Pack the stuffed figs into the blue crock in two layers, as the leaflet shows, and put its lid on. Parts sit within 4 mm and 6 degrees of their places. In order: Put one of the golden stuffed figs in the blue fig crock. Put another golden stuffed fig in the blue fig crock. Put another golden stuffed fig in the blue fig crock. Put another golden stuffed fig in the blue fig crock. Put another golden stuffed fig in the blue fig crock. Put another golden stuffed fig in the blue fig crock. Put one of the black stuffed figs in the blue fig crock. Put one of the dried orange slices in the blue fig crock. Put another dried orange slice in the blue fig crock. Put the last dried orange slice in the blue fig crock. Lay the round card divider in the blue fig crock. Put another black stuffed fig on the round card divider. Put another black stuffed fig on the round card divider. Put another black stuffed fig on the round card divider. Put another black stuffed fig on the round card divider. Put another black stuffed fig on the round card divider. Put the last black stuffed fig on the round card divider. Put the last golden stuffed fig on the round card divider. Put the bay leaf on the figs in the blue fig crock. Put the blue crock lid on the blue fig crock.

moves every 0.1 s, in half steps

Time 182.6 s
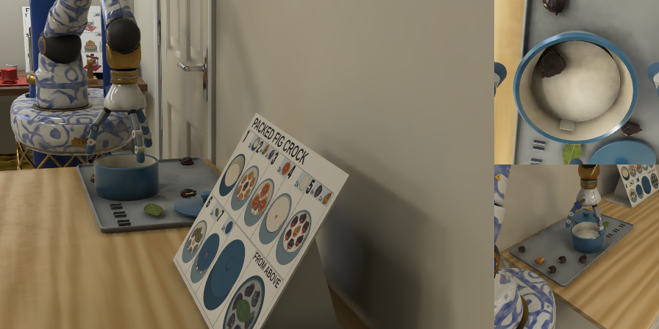C515 R436616693500600500600500500142t500421647i569540647m431540647e410509756

R512500497500534500500t500513500i491494500m510495500
R518500496500554500500t500511500i491494500m510494500
R522500494500566500500t500507500i491495500m510494500
R526498492499572502500t500505500i491495500m510494500
R528500493499574502500t500504500i491495500m510494500
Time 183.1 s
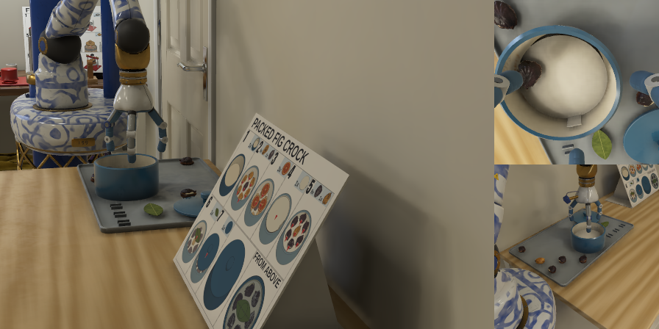C515 R442616692500600500585500447110t500436647i554531647m447531647e415512757

R528500493500576500500t500505500i491495500m510494500e536520509
R528500493500576500500t500507500i491495500m510494500
R528500493500576500500t500508500i490495500m510494500
R525500493500576500500t500508500i490494500m510494500
R525498493500576500500t500508500i490494500m510494500
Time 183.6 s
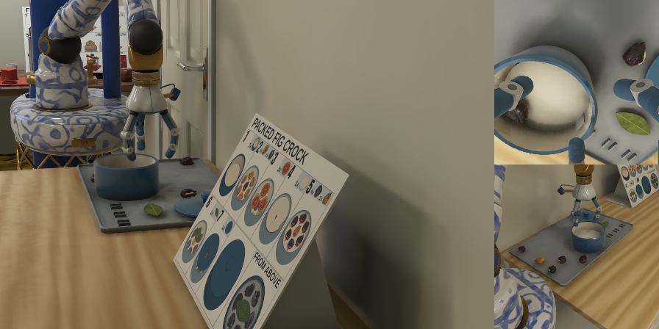C515 R449616690500600501531501405080t500446647i540523647m462522647e424517758

R526500492498576499500t500508500i490494500m511494500
R528500493497574500500t500508500i489494500m511494500
R526500492499574502500t500511500i489494500m510494500
R528500493500574500500t500512500i494496500m505497500
R526500492500576500500t500513500i495497500m504498500
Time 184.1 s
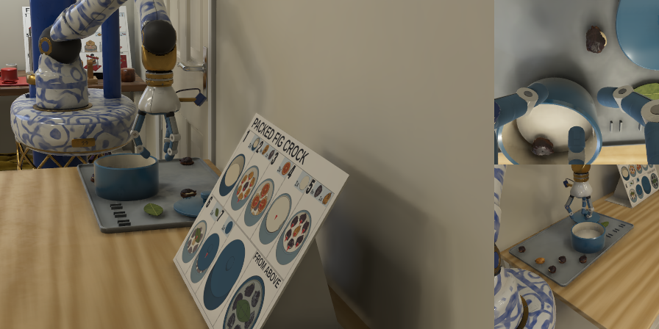C515 R456616688500600500463500407049t500462647i527515647m475515647e430523759

R525500493500576500500t500513500i496498500e528528506
R525500493498576499500t500501499i496498499m503498499
R528500493498574499500t500502500i498499500m501499500
R528498493500574500500t500503500
R528500493500576500500
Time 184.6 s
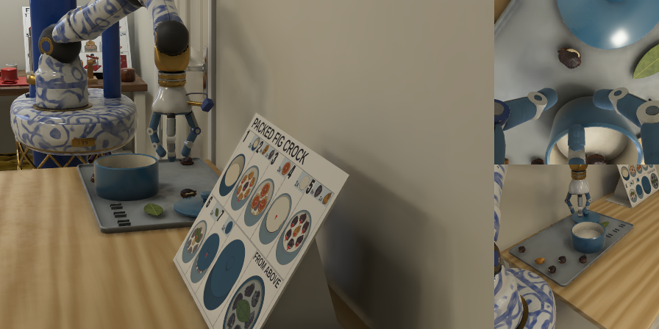C515 R463616686500600500412500453039t500471647i523514647m477513647e437530760

R526500492500576500500
R526500492500576500500
R525502493500574500500
R522512494498566499500
R519522494498554499500
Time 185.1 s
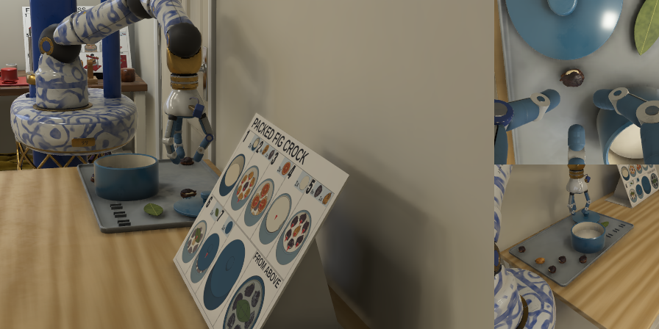C515 R470617684500600500401500516038t500473647i523514647m477513647e440538758

R511532496500532500500
R504532498500514500500
R500522500
hold
hold
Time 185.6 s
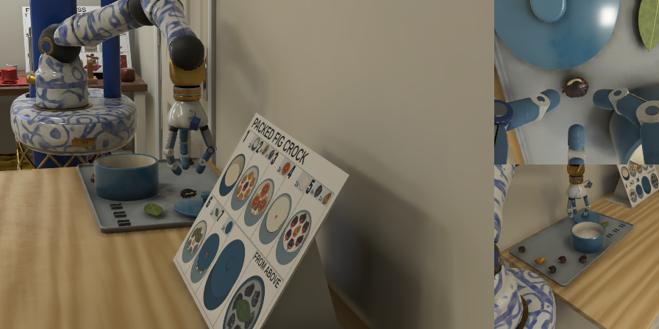C515 R471623684500600500404500526038t500473647i523514647m477513647e441542757

hold
R499518502500496500500e508512503
R499536502500494500500
R500546500
R500546500500496500500
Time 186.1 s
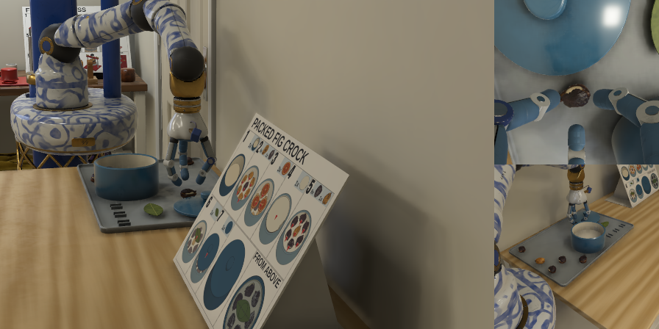C515 R471631684500600500403500523038t500473647i523514647m477513647e442545757

R500544500
R500536500
R498520499
hold
hold
hold
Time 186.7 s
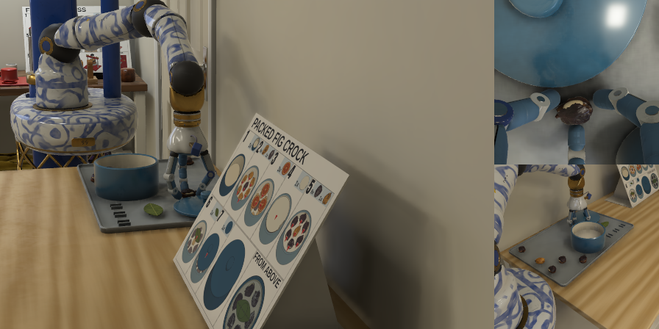C515 R471637684500600500403500522038t500473647i523514647m477513647e443549756

Rt500506500i495497500m505497500
hold
Rt500506500i495497500m505497500
Rt500506500i494497500m505497500
Rt500501499i494497499m501500499
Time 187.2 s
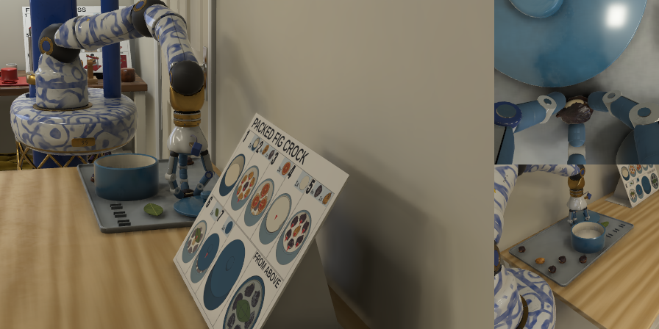C515 R471637684500600500403500522026t500479648i518511648m481511648e443549756

Rt500504498i495497497m505497497
Rt500505497i494496496m507496496
Rt500504498i497497497m506497497
Rm505497498
hold
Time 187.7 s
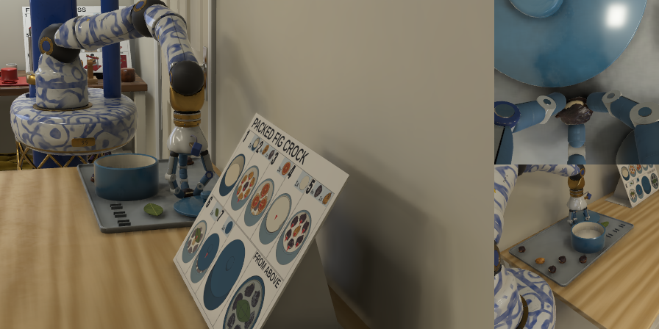C515 R471637684500600500403500522025t500479646i518510646m482510646e443549756

Ri496498499
hold
hold
R500474500
R500446500
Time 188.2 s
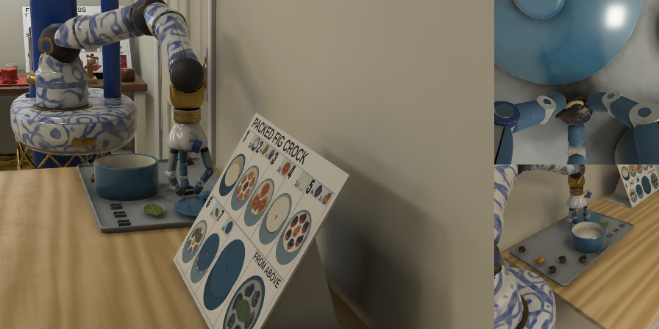C515 R471633684500600500403500522025t500479646i518510647m482510646e443548756

R500418500
R497408500500496500500
R486420505500470500500
R474446508500440500500t500504499i495497498
R463472510500418500500m505497498e485458514
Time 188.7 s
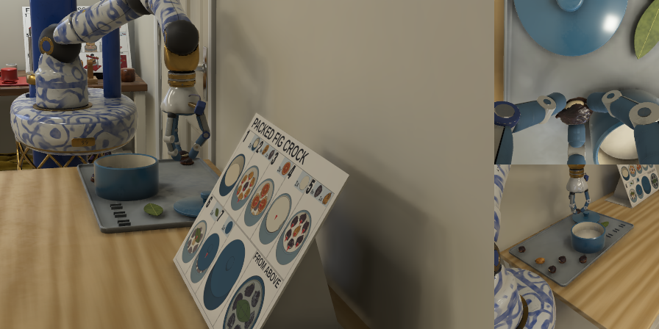C515 R467615685501600499400500493025t500479646i518510647m482510646e439535759

R457490511500408500500i494497497m506496498e484464511
R456498512502404501500t500505498
R456500512502402501500
R457500511500402500500i495497498
R459500512500402500500
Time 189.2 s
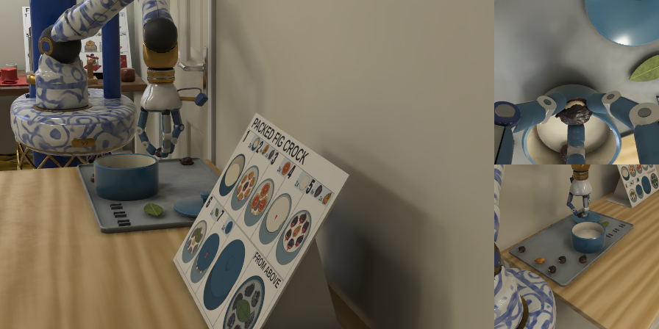C515 R456614688500600500435500424025t500480646i517510646m482510647e433525761

R458498513500402500500
R456498512500402500500
R457498511500404500500e467468498
R457500511502402501500e468472496
R456500512502402501500e464472495
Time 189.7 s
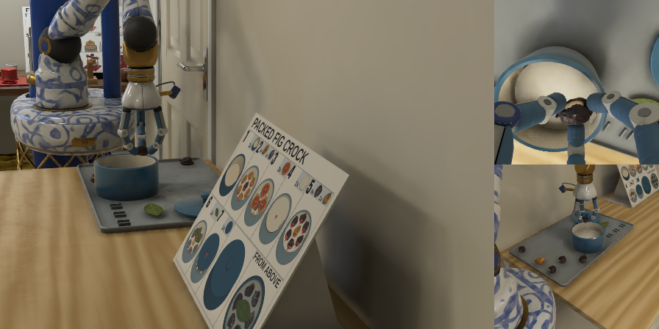C515 R444614691500600500528500404025t500480646i517510646m482510647e424515760

R456500512500404500500
R459506512500408500500
R464516508500418500500
R479532505502450501500
R490540503502480501500
